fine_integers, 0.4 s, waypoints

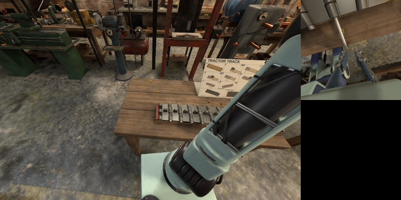R 153 -295 58, -19 3 -98, -17 -99 0, 27. Base. Camera -4 129 640, 64 -5 -77, -8 -100 0
15294,-29503,5831,-31016,2590,3037,2659,0,0,0

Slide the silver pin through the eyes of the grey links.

18800,-31140,5837,-30999,2595,3145,2660,-5,-23,0
